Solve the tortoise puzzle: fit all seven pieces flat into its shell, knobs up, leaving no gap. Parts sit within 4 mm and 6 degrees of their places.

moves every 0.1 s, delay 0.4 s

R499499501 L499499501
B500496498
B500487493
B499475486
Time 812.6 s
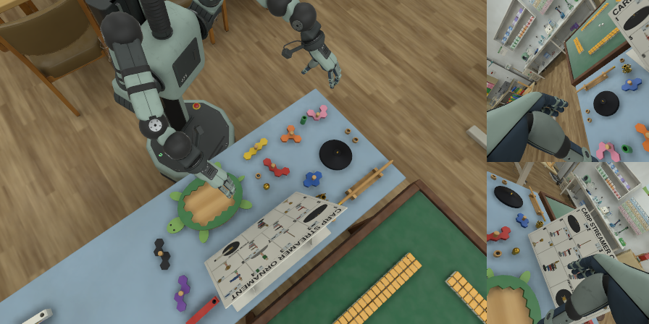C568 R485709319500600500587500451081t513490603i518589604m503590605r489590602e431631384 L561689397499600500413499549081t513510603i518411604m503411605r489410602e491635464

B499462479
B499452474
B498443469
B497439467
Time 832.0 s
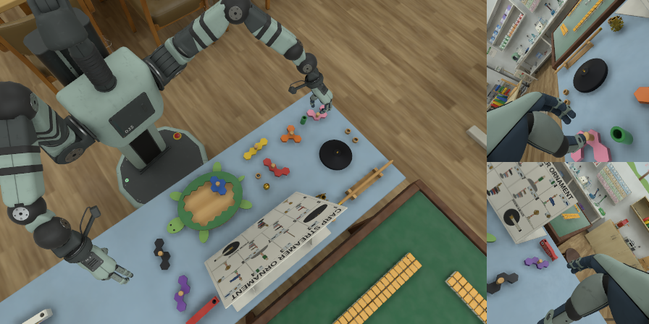C568 R418709261500600500573500432081t513489603i520589604m505590605r492533556e381631336 L574745405499600500417500555026t513480604i519442605m505441605r492466555e497660438

hold
hold
hold
hold
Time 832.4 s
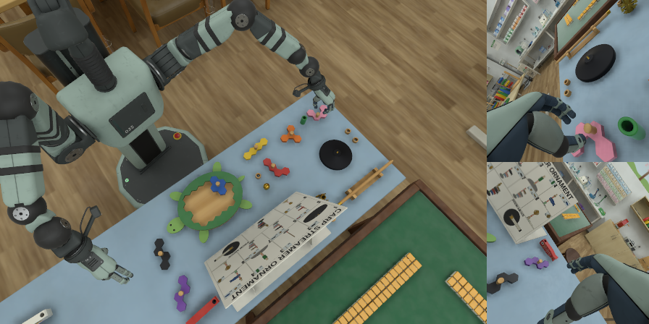C568 R418709261500600500573500432081t513489603i520589604m505590605r492533556e381631336 L579753408500600500413500550026t513480604i519442605m505441605r492466555e501666438

hold
L498499499
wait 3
L498504498
L498509497
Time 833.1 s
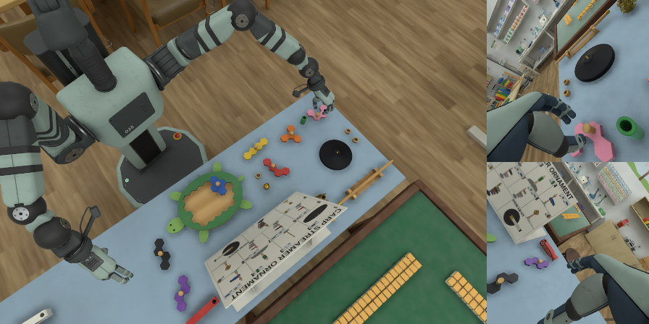C568 R418709261500600500573500432081t513489603i520589604m505590605r492533556e381631336 L579753408500600500413500550026t513480604i519442605m505441605r492466555e501666438

L498514498
L498515499
L498513500
L499508500
L499503500
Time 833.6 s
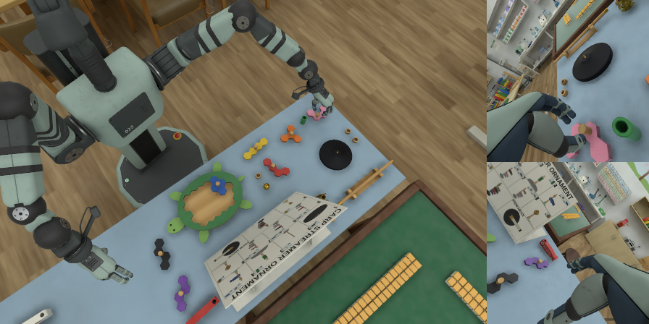C568 R418709261500600500573500432081t513489603i520589604m505590605r492533556e381631336 L579756407500600500413500550026t513480604i519442605m505441605r492466555e501667437

hold
hold
hold
Lt500497500i500502500m500503500
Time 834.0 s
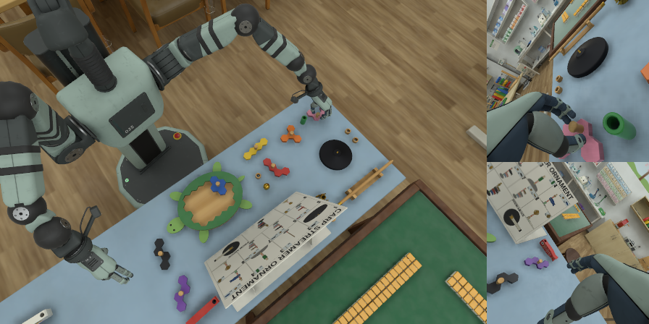C568 R418709261500600500573500432081t513489603i520589604m505590605r492533556e381631336 L579761407500600500413500550026t513480604i519442605m505441605r492466555e503670437

Lt500496500i500504500m500505500
hold
Lt500496500i500504500m500505500
Li500504500m500505500
Lt500497500i500504500m500505500
Lt500497500i500504500m500505500
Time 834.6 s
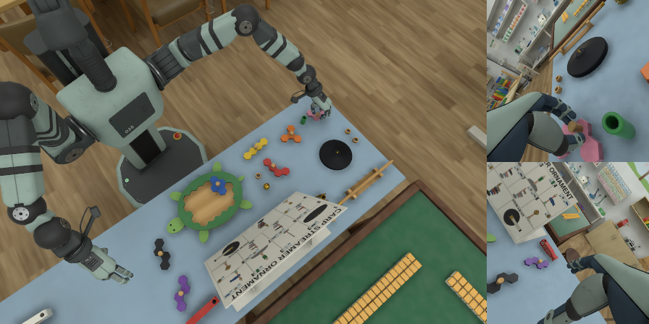C568 R418709261500600500573500432081t513489603i520589604m505590605r492533556e381631336 L579762407500600500413500550021t513478604i519444605m505445605r492466555e503670437

Lt500497500i500504500m500505500
Lt500497500i500504500m500505500
Lt500501500i500504500m500500499
Li500505500m500500499
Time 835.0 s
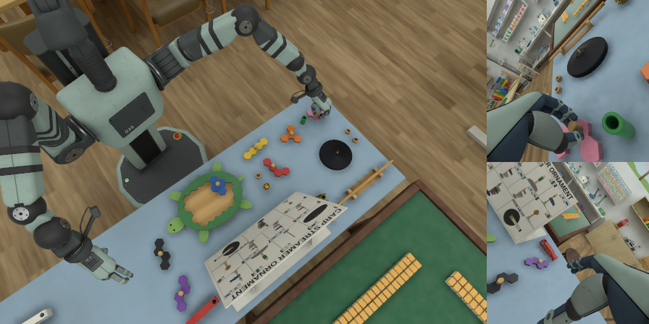C568 R418709261500600500573500432081t513489603i520589604m505590605r492533556e381631336 L579762407500600500413500550013t513475604i520449605m505450605r492466555e503670437

Lt500497499i500501500m500503499
Lt500491498i500501499m500505499r500500499
Lt500493498i500499499m500504499r500500497
L499494500t500495499i500500499
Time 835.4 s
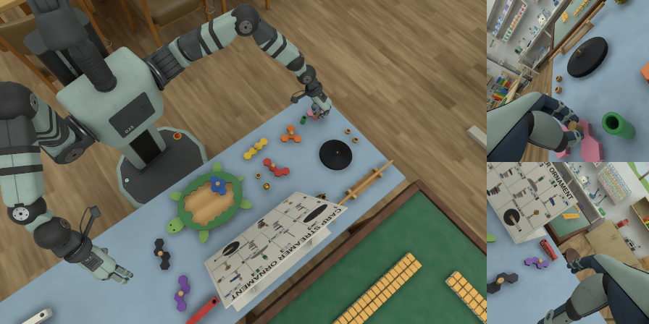C568 R418709261500600500573500432081t513489603i520589604m505590605r492533556e381631336 L579762407500600500413500550009t513474605i520452605m505453605r492466555e503670437

L499485500t500495499i499502499e496494503
L495473498500501500500t500495499r500500498e492486504
L490462494500504500500e487478504
L478462486500509500500m499504498r500499498
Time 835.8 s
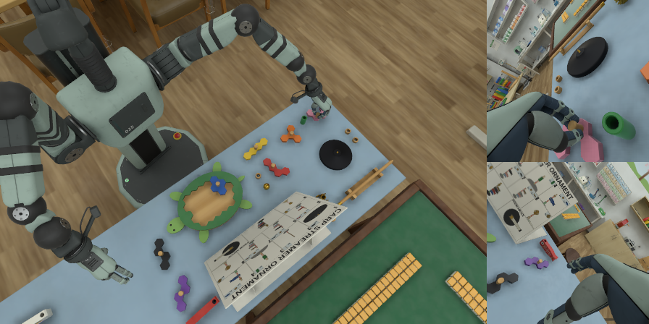C568 R418709261500600500573500432081t513489603i520589604m505590605r492533556e381631336 L579761407500600500413500550007t513473604i520452605m506454605r492466553e503670437

L462471475501514500500t500494498r500499498
L452484468501517500500
L447493463500520500500t500493498i500503499m500504498r500499498
L446499463500522501500m500505498
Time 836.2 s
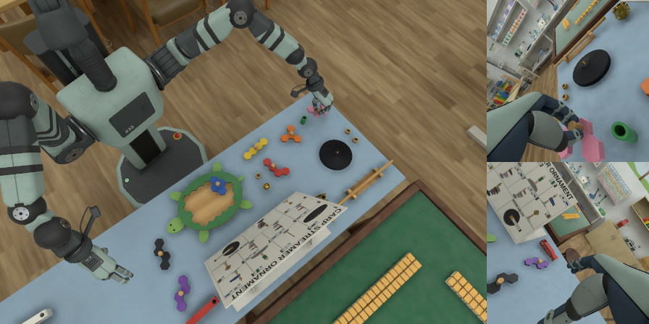C568 R418709261500600500573500432081t513489603i520589604m505590605r492533556e381631336 L576749405500600499416501554007t513473604i520452605m506454605r492466551e500664438

L447501464500524501500t500493498i499504499r500499498
L447501463500526500500
L446501463500527500500
L447500463500528500500e497496489
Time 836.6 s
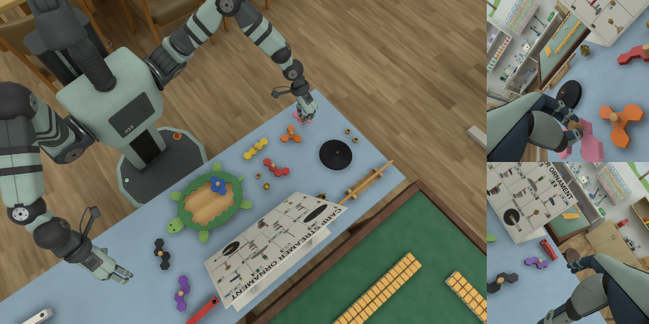C568 R418709261500600501573500432081t513489603i520589604m505590605r492533556e381631336 L556744392500600500432500574006t513472604i520452605m505454605r491465549e491653438

L447500463500528500500
L446501464500529501500
L446501464500529501500
L446501463500529500500
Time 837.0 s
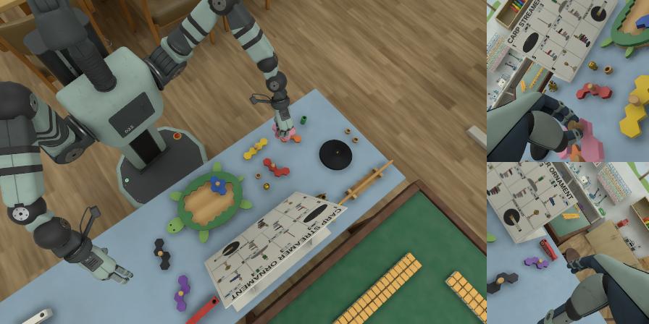C568 R418709261500600500573500432081t513489603i520589604m505590605r492533556e381631336 L534745376500600500465500594006t513472604i519452605m505455605r491464547e488649434

L447501463500528500500
L447500464500526500500
L446500463499525500500
L446501464500524501500
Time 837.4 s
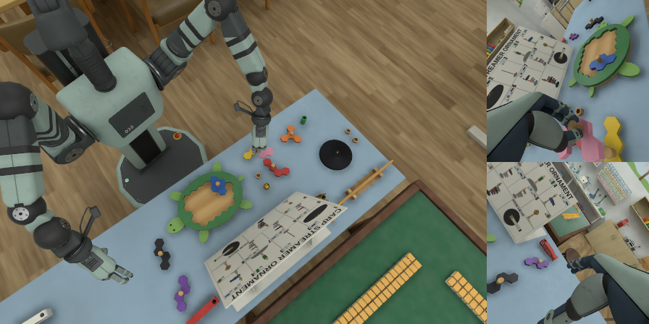C568 R418709261500600500573500432081t513489603i520589604m505590605r492533556e381631336 L511745361500600500507500600006t513472604i519452605m505455605r491464547e487647427

L446501464500522501500
L449500465500519500500
L453500468499515500500
L459500472499512500500
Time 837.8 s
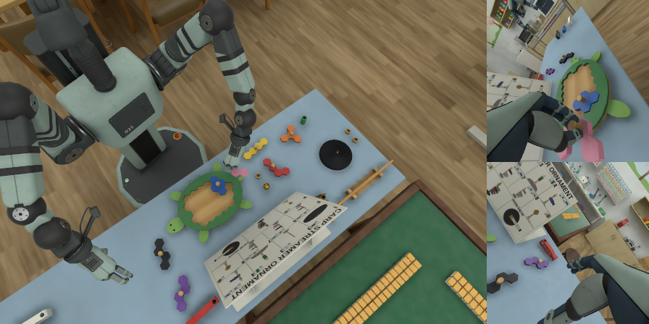C568 R418709261500600500573500432081t513489603i520589604m505590605r492533556e381631336 L492746347501600500540500592006t513472604i519452605m505455605r491464547e484646413

L465500477499509500500
L474500483500505500500
L482500489
L489499494
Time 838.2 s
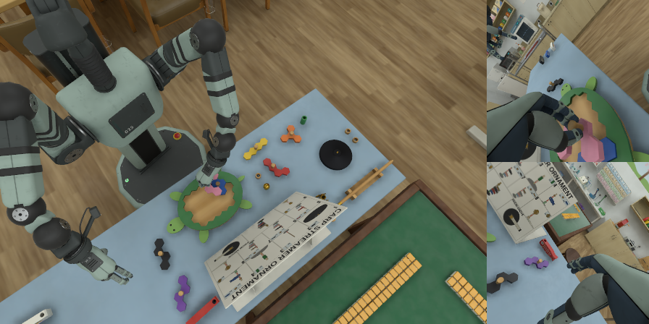C568 R418709260500600501573500432081t513489603i520589604m505590605r492533556e381631336 L470746332500600501564499577006t513472604i519452605m505455605r491464547e479648398

L495499498
L499499500499500501500
hold
hold
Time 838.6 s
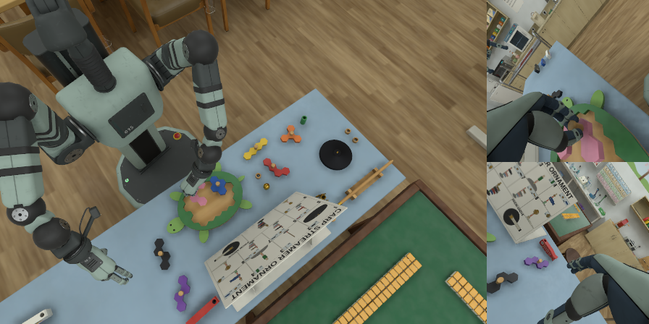C568 R418709260500600501573500432081t513489603i520589604m505590605r492533556e381631336 L458746324500600501570499571006t513472604i519452605m505455605r491464547e475649389

hold
hold
L500500503
hold
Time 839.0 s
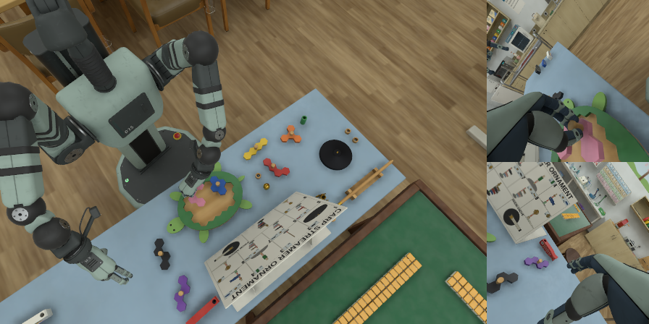C568 R418709260500600501573500432081t513489603i520589604m505590605r492533556e381631336 L458746323499600500570500571006t513472604i519452605m505455605r491464547e475649389

hold
hold
L500501501498500499500
L501502500496501499500
L501503500494501500500m500505497
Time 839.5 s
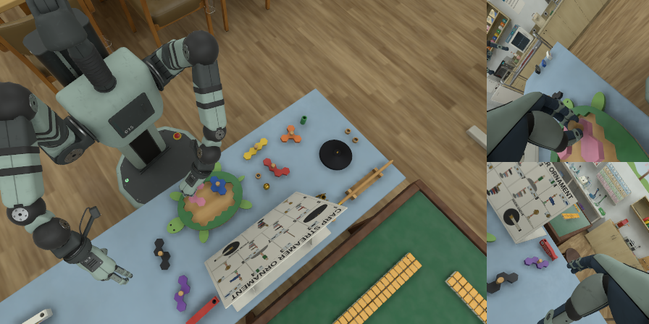C568 R418709261500600501573500432081t513489603i520589604m505590605r492533556e381631336 L458746324499600500570500571006t513472604i519452605m505455605r491464547e475649389

L501504501494501501500
L500510501
L500515501
L499516501
L499513501
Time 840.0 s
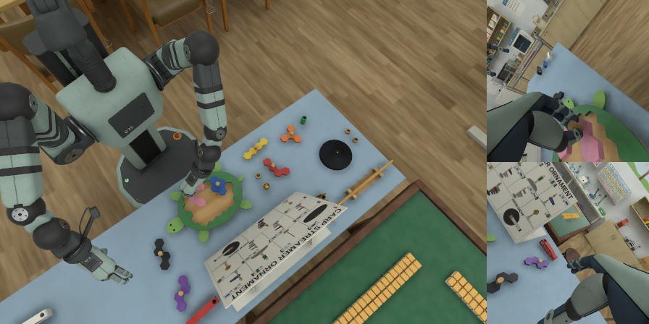C568 R418709260500600501573500432081t513489603i520589604m505590605r492533556e381631336 L458747323500600495571503570006t513472604i519452605m505455605r491464547e476650390

L499507502
L500502501
hold
hold
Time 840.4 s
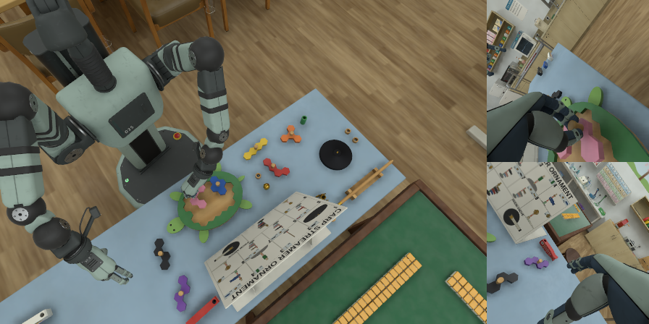C568 R418709260500600501573500432081t513489603i520589604m505590605r492533556e381631336 L458753323499600492571506570006t513472604i519453605m506455605r491464547e478653387

hold
L500501500501499500500t499494499
L500503500
L499504500
L499504501
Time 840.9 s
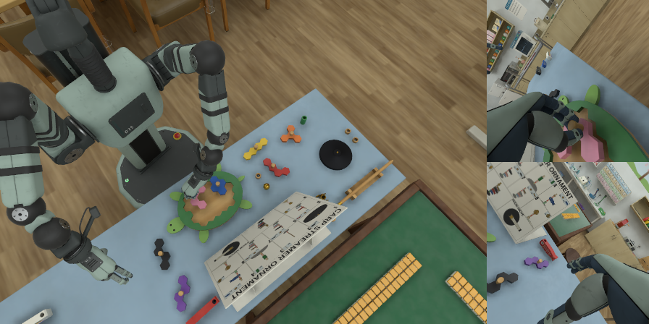C568 R418709261500600501573500432081t513489603i520589604m505590605r492533556e381631336 L458755323499600492571506570006t513472604i519453605m506455605r491464547e479654386

L500504501
L499503502
L498501503499499500500
L498502503
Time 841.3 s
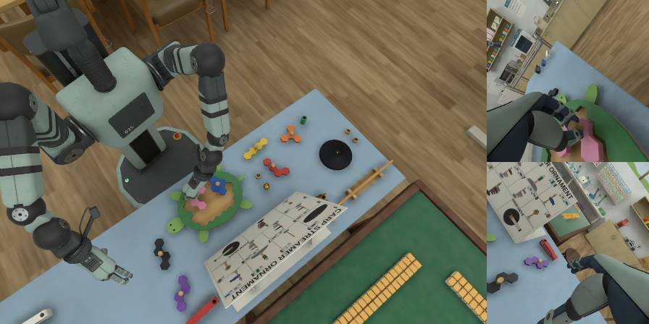C568 R418709260500600501573500432081t513489603i520589604m505590605r492533556e381631336 L458756323499600493571505570006t513473605i519453605m506455605r491464547e479655385

L500503502
L500502501
hold
Lt500492498i500502499
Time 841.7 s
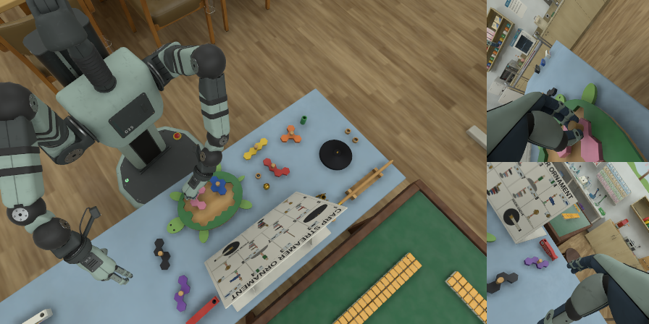C568 R418709260500600501573500432081t513489603i520589604m505590605r492533556e381631336 L457758324499600492570506571006t513473605i519453605m506455605r491464547e479656385

hold
Lt500494498m499504498
Lt500498500i500501500m500501500
Lt500501500i499500500m500499500
Lt500501500i499499500
Lt500501500
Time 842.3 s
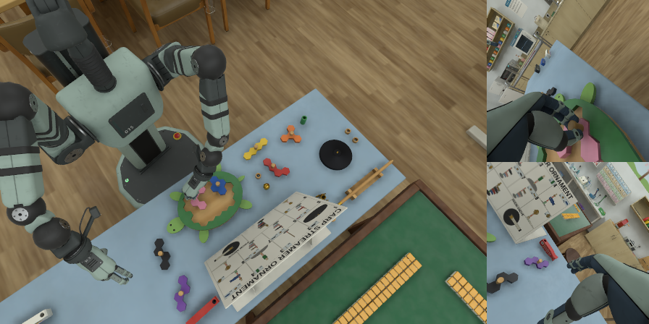C568 R418709260500600501573500432081t513489603i520589604m505590605r492533556e381631336 L458759324499600492570506571006t512472604i520453605m505455605r491464547e479656384

L500500501t500501500i500499500m500499500
Lt500503500i500497500m500497500
Lt500505500i500493500m500491500r500501502
Lt500504500i500494500m500491500r500501504
Lt500501500i501496500r500501504
Lt500499500r500501505
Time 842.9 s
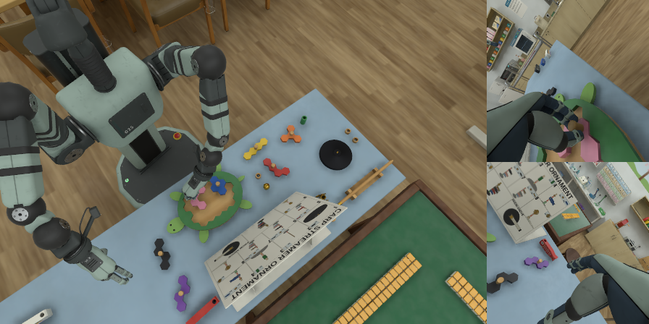C568 R418709260500600501573500432081t513489603i520589604m505590605r492533556e381631336 L458759324499600492570506571010t512474605i519451605m506454605r491464547e479656384

Lr500501504
Lr500501504
hold
hold
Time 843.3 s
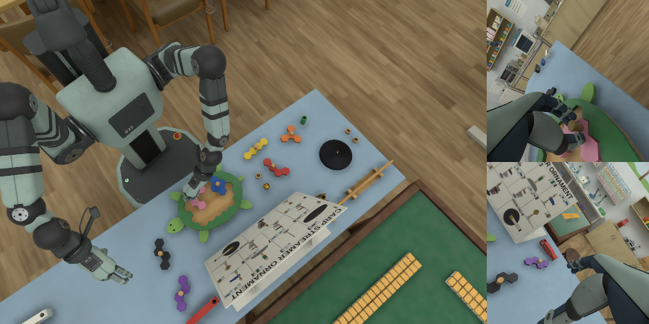C568 R418709261500600501573500432081t513489603i520589604m505590605r492533556e381631336 L458759324499600492570506571021t512479605i519445605m506445605r492465551e480656384

L499490501t500503500i500497500m500497500
L501480502
L507470506500499500500i500497500
L516468512501498500500
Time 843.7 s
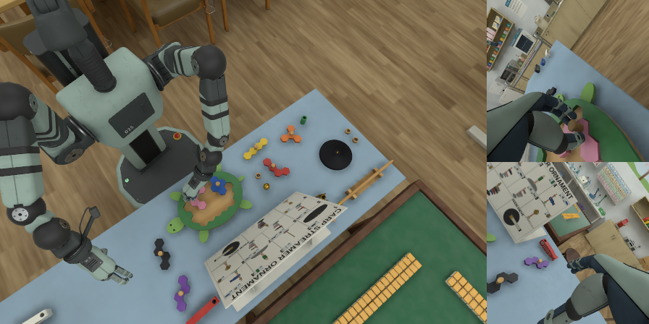C568 R418709260500600501573500432081t513489603i520589604m505590605r492533556e381631336 L458759324499600492570506571020t512477605i520445605m506444605r492466555e480656384

L532475522501497500500
L545488531501495500500
L550497536501494500500
L552499537501494500500
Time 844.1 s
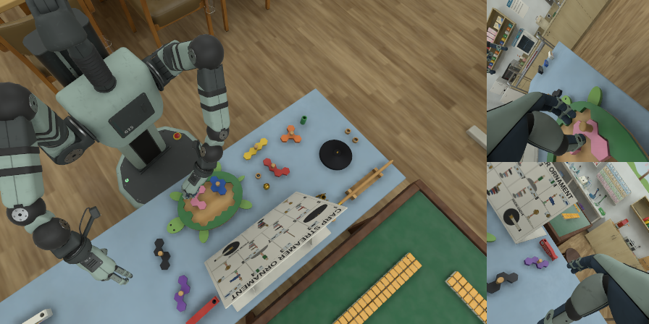C568 R418709260500600501573500432081t513489603i520589604m505590605r492533556e381631336 L459752325499600493570506571026t512480605i520442605m506442605r492466556e478652389

L552499536501493500500
L551499535502492500500e516506531
L551500535502492500500
L551500536502492500500
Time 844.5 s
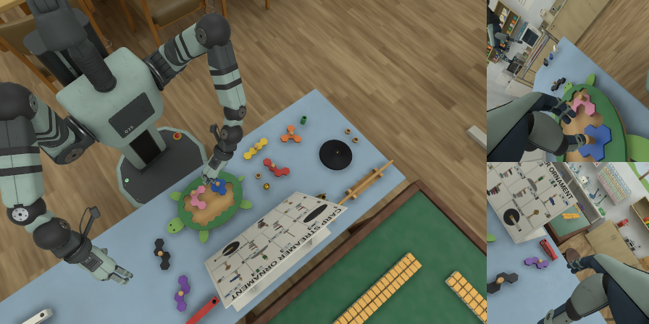C568 R418709261500600501573500432081t513489603i520589604m505590605r492533556e381631336 L476745336500600494565505576026t512480605i520441605m506441605r492466556e482648403

L552499536502492499500
L551499535502492499500
L551499535501492500500
L551500536501492500500
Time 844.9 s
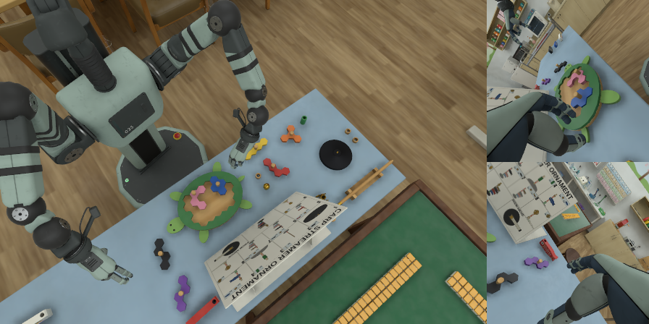C568 R418709261500600501573500432081t513489603i520589604m505590605r492533556e381631336 L500745353500600496555504584026t512480605i520441605m506441605r492466556e489650416

L551500535502492500500
L551499535502493500500
L546500532501495500500
L540501529501496500500
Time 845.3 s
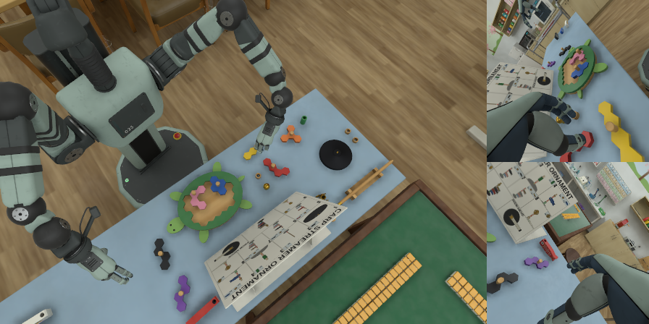C568 R418709261500600501573500432081t513489603i520589604m505590605r492533556e381631336 L522745367500600497545502589026t512480605i520441605m506441605r492466556e494654426

L529510521501497500500
L518518512500498499500
L508519506
L502515502
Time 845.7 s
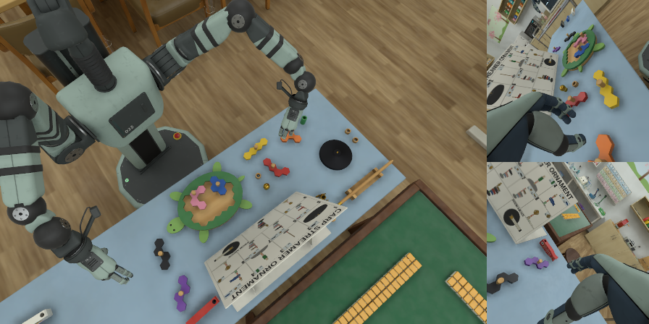C568 R418709261500600501573500432081t513489603i520589604m505590605r492533556e381631336 L543745382500600499536501593026t512480605i520441605m506441605r492466556e499662433

L499507500
hold
L498499500
hold
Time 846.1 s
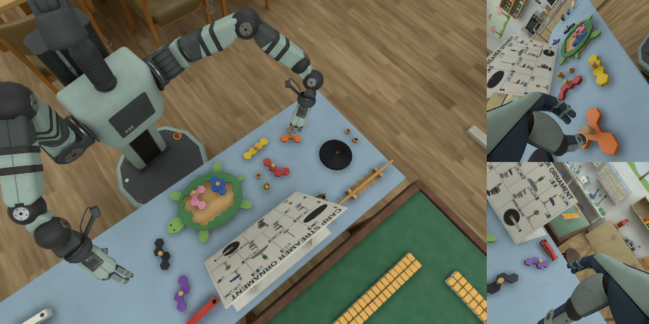C568 R418709261500600500573500432081t513489603i520589604m505590605r492533556e381631336 L551752387500600500534500594026t512480605i520441605m506441605r492466556e504671434

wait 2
L498499499
L498498498
hold
L498499500
hold
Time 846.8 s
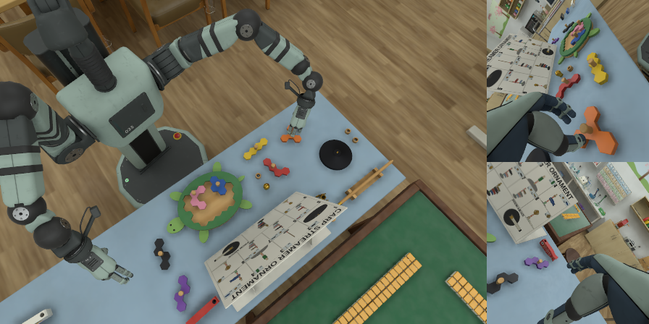C568 R418709261500600500573500432081t513489603i520589604m505590605r492533556e381631336 L551754387500600500534500594026t512480605i520441605m506441605r492466556e505672434

hold
L499507500
L498516500
L498519500
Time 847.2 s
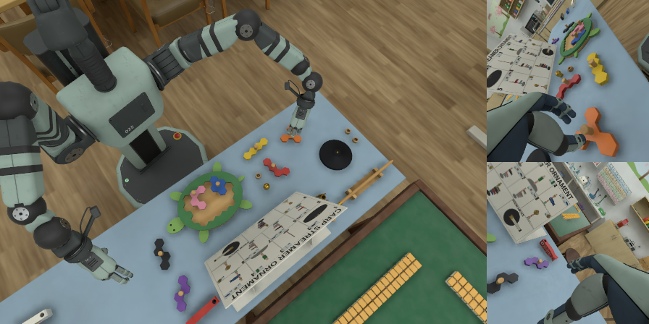C568 R418709261500600500573500432081t513489603i520589604m505590605r492533556e381631336 L550754386500600500534500594026t512480605i520441605m506441605r492466556e505672433

L499515500
L499508500
hold
hold
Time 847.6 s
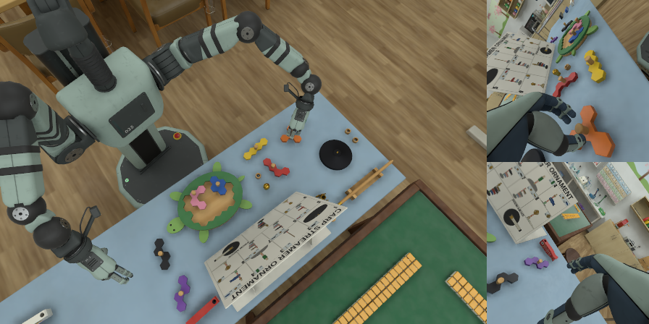C568 R418709261500600500573500432081t513489603i520589604m505590605r492533556e381631336 L550758386500600500534500594026t512480605i520441605m506441605r492466556e505673433

hold
Lt501495500i500503500m500503500
Lt501493500i500504500m500505500
Li500504500
Lt500494500i500505500m500505500
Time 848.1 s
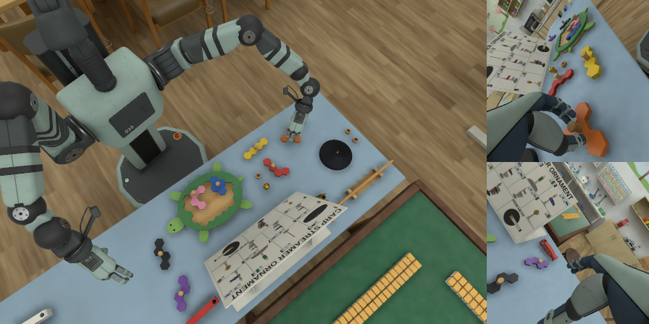C568 R418709261500600500573500432081t513489603i520589604m505590605r492533556e381631336 L550761386500600500534500594026t512480605i520441605m506441605r492466556e507676432

Lt500495500i500505500m500505500
Lt500495500i500505500m500505500
Lt500495500i500505500m500505500
Lt500499500i500505500m499500500
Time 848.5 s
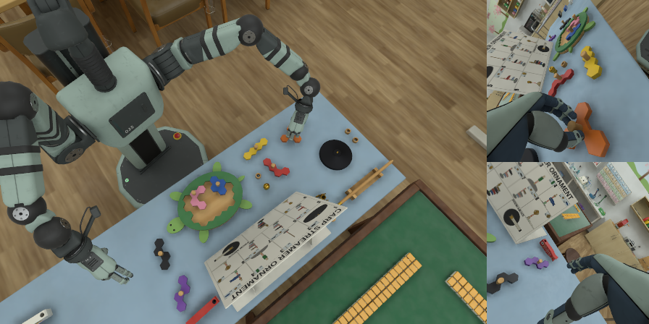C568 R418709261500600500573500432081t513489603i520589604m505590605r492533556e381631336 L550761386500600500534500594016t513474605i520445605m506446605r492466556e506676432

Li500505500m500499500
Lt500493498i499501499m500503499
Lt500490497i499501499m500505498r500500498
Lt501492498i499500499m500504499
